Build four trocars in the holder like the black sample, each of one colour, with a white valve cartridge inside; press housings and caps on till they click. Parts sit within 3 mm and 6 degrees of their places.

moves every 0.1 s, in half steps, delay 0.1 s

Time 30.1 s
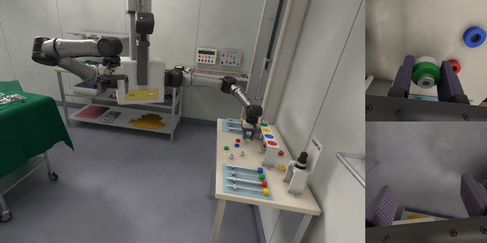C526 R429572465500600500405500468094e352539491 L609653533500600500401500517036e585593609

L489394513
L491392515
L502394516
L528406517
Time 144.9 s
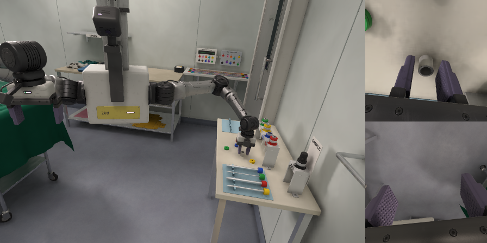C526 R397572390500600500402500482094e325539426 L594660499500600500599500484030e560584567

hold
hold
hold
hold
L502478500
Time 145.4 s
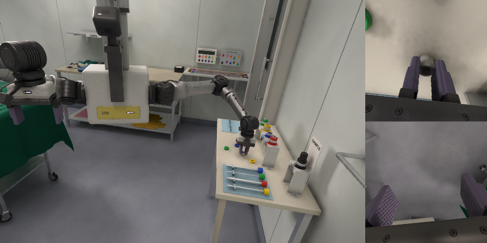C526 R397572390500600500402500482094e325539426 L594660499500600500599500484020e560584567

L504454500
L514428503
L529414505e493496511
L545406508500500502500e498498502
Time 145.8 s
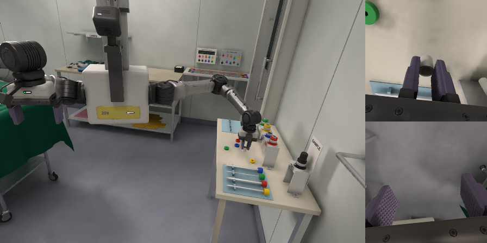C526 R397572390500600500402500482094e325539426 L595650499500600500599500484020e559583569

L557406508e505498491
L563408510e510496483
L567410509
L571418511
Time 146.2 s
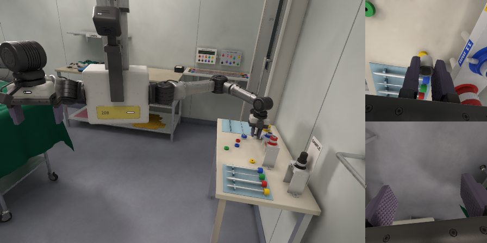C526 R397572390500600500402500482094e325539426 L607630501499600499599501484020e559582568

L575428511
L573448511
L565470510
L543496508
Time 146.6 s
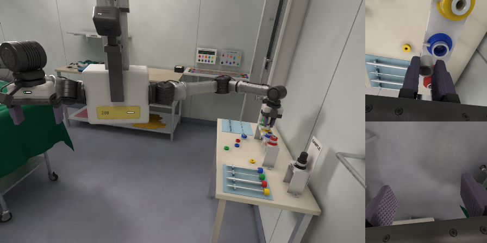C526 R397572390500600500402500482094e325539426 L622617504499600499599501484020e563581561

L522514504
L508516501
hold
hold
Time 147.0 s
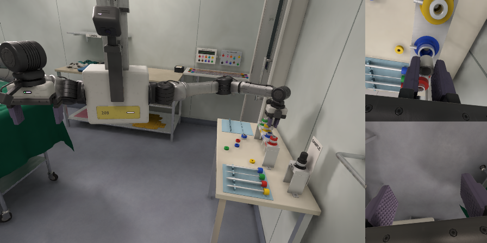C526 R397572390500600500402500482094e325539426 L626619504499600500599500484020e565581557

L500500500
L500502500
L500512500
L500520498
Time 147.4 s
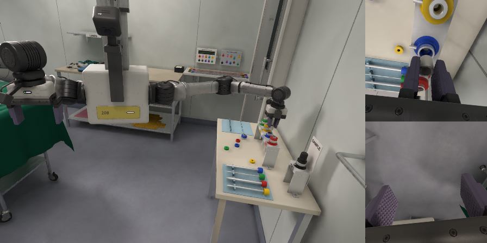C526 R397572390500600500402500482094e325539426 L627619504500600500599500484020e565581557

L500526498
L500524498
L500522500
L498518500
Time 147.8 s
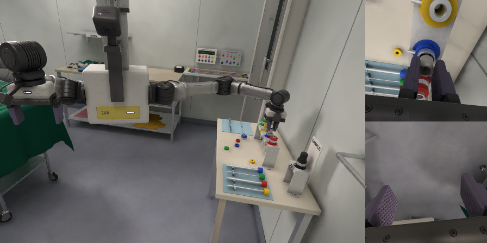C526 R397572390500600500402500482094e325539426 L627624504500600500599500484020e565581557

L498512500
hold
hold
hold
L498512500500500500500
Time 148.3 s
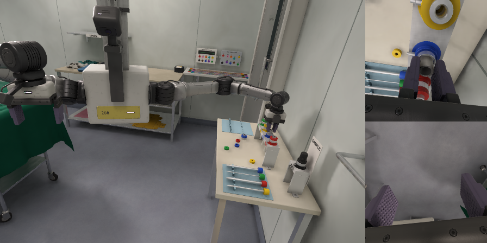C526 R398572390500600500402500482094e325539426 L627625504500600499599500484020e565581558

L498516500
L496518502
L496518500
L496518500
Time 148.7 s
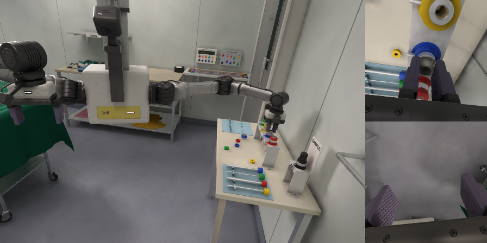C526 R398572390500600500402500482094e325539426 L627626504500600499599500484020e565581558

hold
hold
hold
L496520500
L494528501e502510500
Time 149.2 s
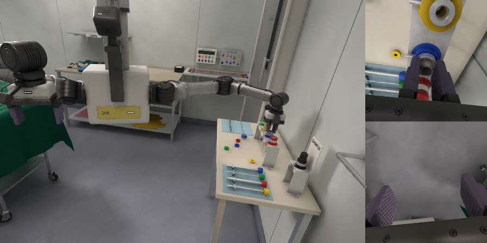C526 R398572390500600500402500482094e325539426 L627627504500600499599500484020e565581558

hold
hold
hold
hold
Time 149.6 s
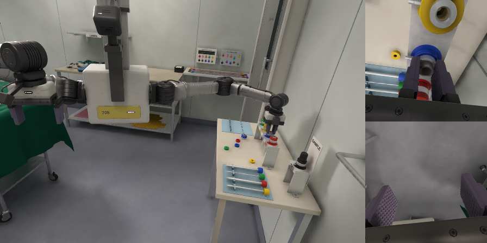C526 R398572390500600500402500482094e325539426 L627628504500600499599500484020e565582558

L496512500
L498506500
L500502500500500500500
L500500500500500500518
hold
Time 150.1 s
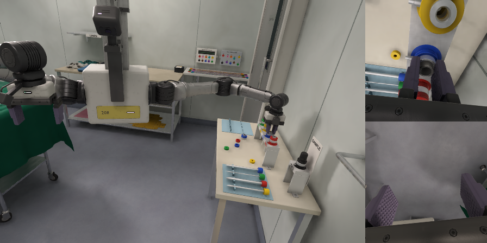C526 R397572390500600500402500482094e325539426 L627628504500600499599500484020e565582558

hold
hold
hold
hold
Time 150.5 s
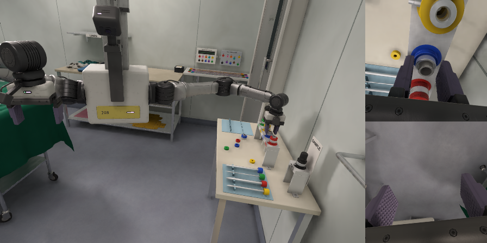C526 R397572390500600500402500482094e325539426 L627628504500600499599500484038e565582558

hold
hold
L494482503500500500512
L485468510
L458472526
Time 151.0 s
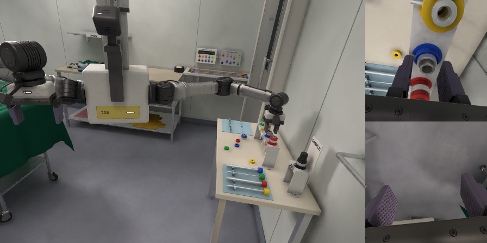C526 R397572390500600500402500482094e325539426 L626626504500600499599500484038e565582558

L434490543
L417502554
L411508559
L418514564e440504580
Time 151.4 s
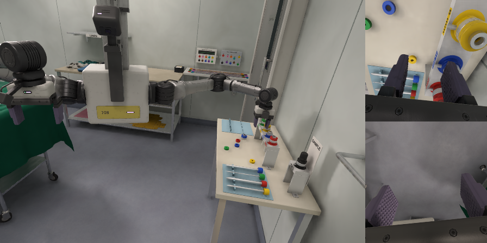C526 R397572391500600500402500482094e325539426 L612624513501600499599499484050e558580570

L429524571502500502500
L453538579
L480548586
L510556583e465520534
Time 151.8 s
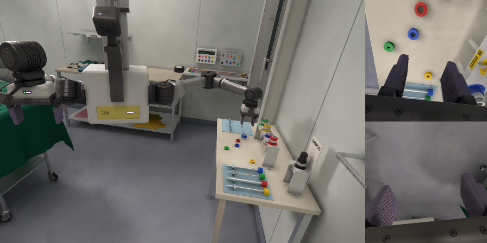C526 R397572390500600500402500482094e325539426 L600628526500600500599500484050e545581586

L530560579
L541560570
L540558564
L531556547
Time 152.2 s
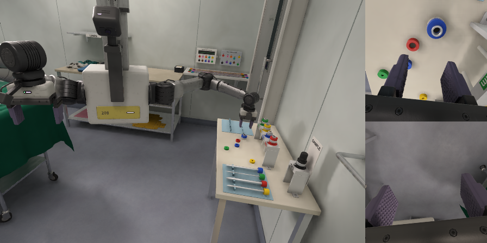C526 R397572390500600500402500482094e325539426 L606641544500600500599500484050e540585591

L519554530
L509546513
L504534504
L500518500
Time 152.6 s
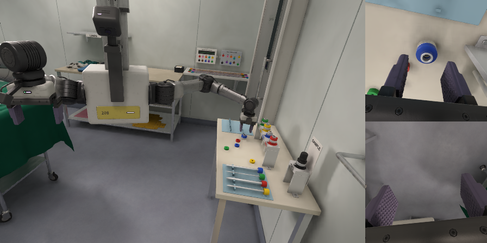C526 R397572390500600500402500482094e325539426 L609652549500600500599500483050e541588590

L500506500
hold
hold
L500514498
L500530498
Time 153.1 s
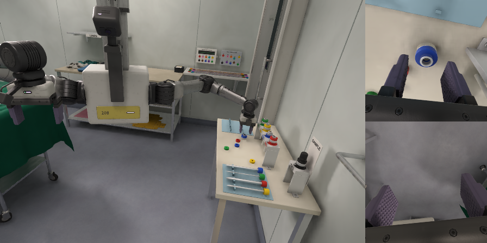C526 R397572390500600500402500482094e325539426 L609653549500600500599500484050e541589590

L500540500e504522496
L500540502
L500536500
L502526500500502500500
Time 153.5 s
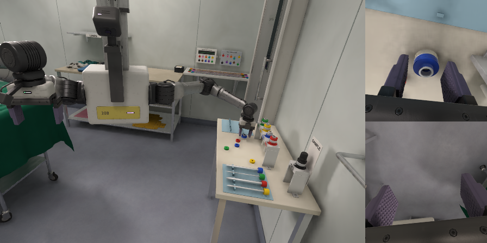C526 R397572390500600500402500482094e325539426 L610660549500600500599500484050e542592589

L502514500
hold
hold
hold
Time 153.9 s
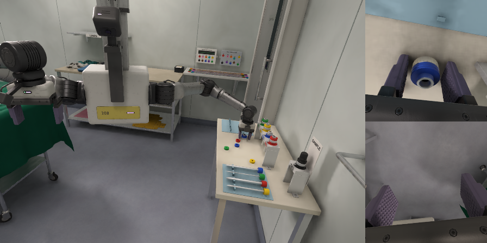C526 R397572390500600500402500482094e325539426 L610664549500600500598500483050e542594588

L500500500500500500460
L500500500500500500460
L500500500500500500460
hold
L500500500500500500460
L500500500500500500461
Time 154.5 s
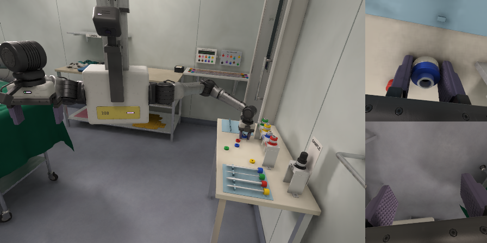C526 R397572390500600500402500482094e325539426 L610664549500600500599500483036e542594588

hold
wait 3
L500478500
L500452500
L500428500
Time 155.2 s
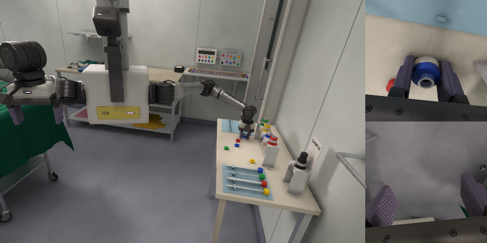C526 R397572390500600500402500482094e325539426 L610663549500600500598500483036e542593588

L502414496
L505406487e500470502
Re500498500 L510402475e507474493
L514404460
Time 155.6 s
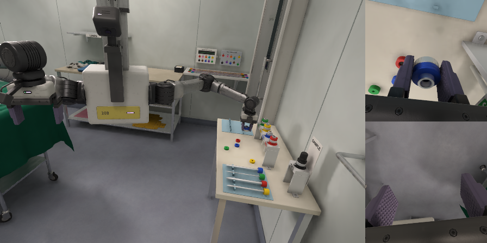C526 R397572390500600500402500482094e325539426 L610646548500600500599500483036e541586590

L519406450
L524414435
L529426423
L533446410
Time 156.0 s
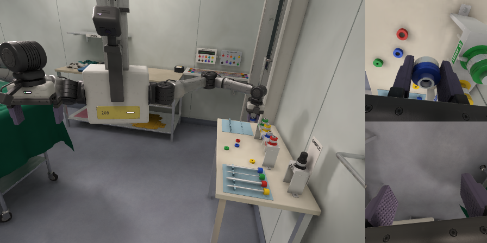C526 R397572390500600500402500482094e325539426 L614626539500600500599500483036e546580585

L537462402
L538480398e555504422
L537494402e552514420
L532502412
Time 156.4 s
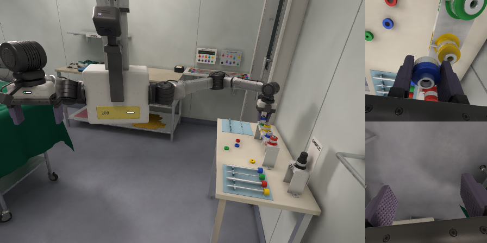C526 R397572390500600500402500482094e325539426 L621618519500600500599500483036e558578570

L525506429
L516516456
L508520479
L502516496
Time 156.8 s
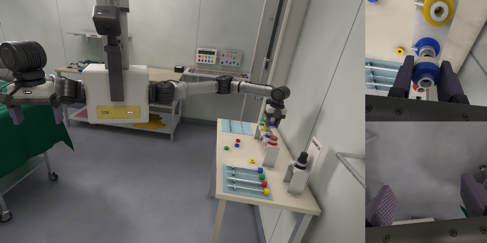C526 R397572390500600500402500482094e325538426 L626619504500600500598500483036e565580557

L500508500
hold
hold
L500508500506500497500
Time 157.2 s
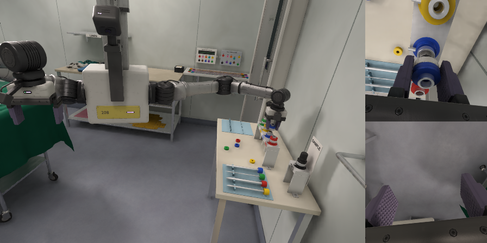C526 R397572390500600500402500482094e325538426 L627621504500600500599500483036e565581557

L500518500514500497500
L500526498516500496500
L500524498512500499500
L500518500
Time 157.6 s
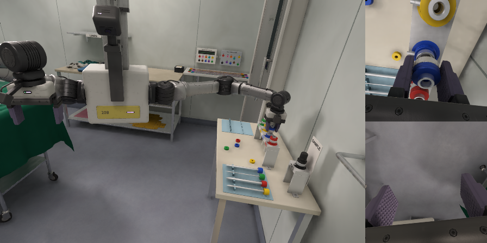C526 R397572391500600500402500482094e325538426 L627624504501600506598500483036e566580555

L500512502
L500506504
L500504504496500500500
L500504502490500501500
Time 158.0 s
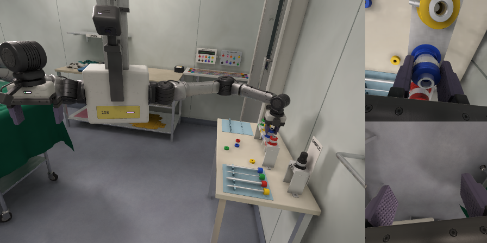C526 R397572390500600500402500482094e325538426 L627627504502600510599500483036e566580555

L500504502488500501500
L500506502488500501500
L500508500490500501500
L500512500
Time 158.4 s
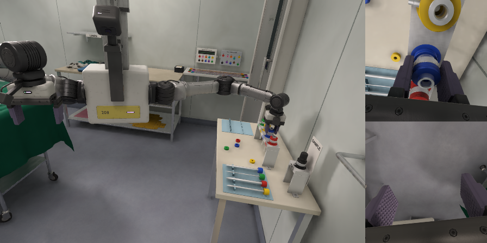C526 R397572390500600500402500482094e325538426 L627627504500600502599500483036e565580557

L500514500
hold
hold
L500498500
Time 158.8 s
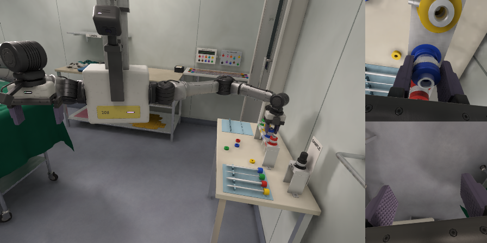C526 R398572390500600500402500482094e325538426 L627627504499600500599501483036e565581557

L500480500
L500466500
L502464500
L502478500
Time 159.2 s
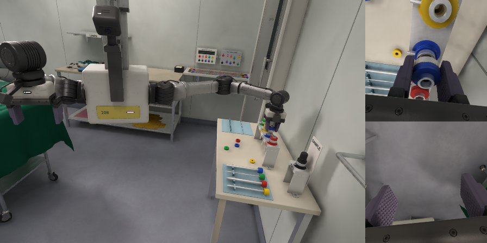C526 R397572390500600500402500482094e325538426 L627623504500600500599499483036e565580557

hold
L498500500
hold
L500502500
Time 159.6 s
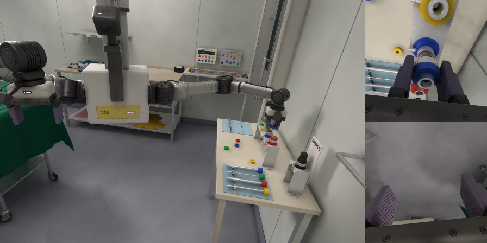C526 R397572390500600500402500482094e325538426 L627621504500600500599500483036e565580557

L500510500506500499500
L498520498514500497500
L498524496516500496500
L498524496512500499500
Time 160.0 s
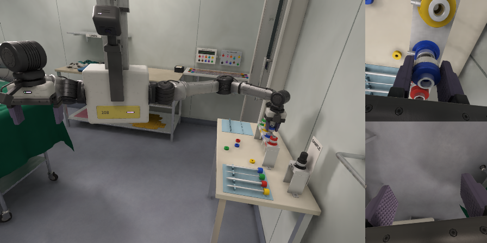C526 R397572390500600500402500482094e325538426 L626624504502600506598499483036e565580556

L500518500506500499500
L500512502
L500506504498500500500
L500504504494500501500
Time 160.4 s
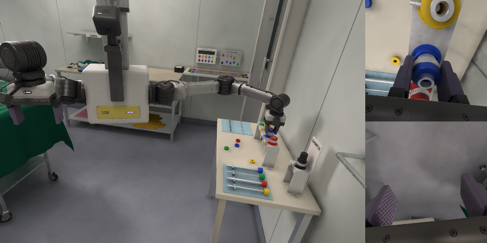C526 R397572390500600500402500482094e325538426 L626627504502599510599500483036e566580555

L500504504490500501500
L500504500488500503500
L500502500488500503500
L500502498490500501500
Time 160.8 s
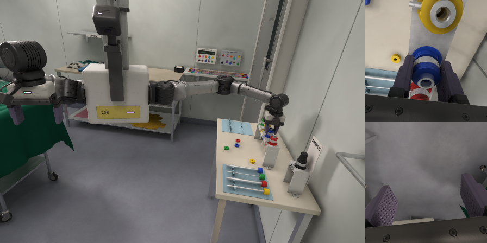C526 R397572391500600500402500482094e325538426 L626628504501600503599500483036e565580557

L500504500494500501500
L500506500
L500506500
hold
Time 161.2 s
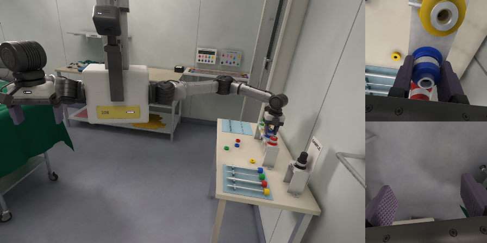C526 R397572390500600500402500482094e325538426 L626629504500600499599500483036e565580558

L500500500
hold
L500500500
L498510500
L496518500e500508502
L494526501
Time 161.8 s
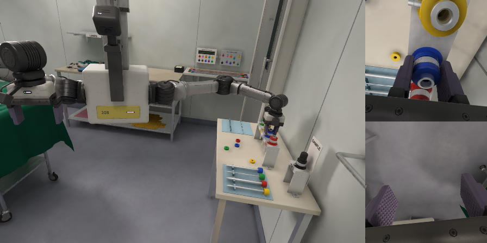C526 R397572390500600500402500482094e325538426 L626630504500600499599500483036e565580558

L492532501
hold
L492532501
hold
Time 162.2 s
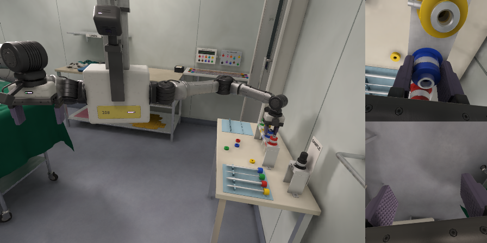C526 R398572390500600500402500482094e325538426 L626630504500600499599500483036e564581559

hold
L494520501
L496510500500500500500
L498504500
L500500500500500500518
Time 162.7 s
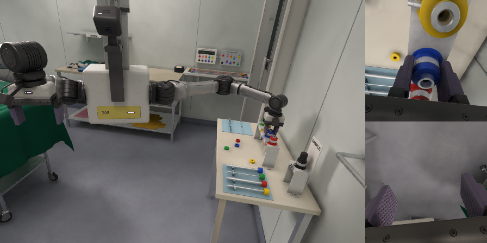C526 R398572390500600500402500482094e325539426 L626630504501600499599499483036e564581558

hold
hold
hold
hold
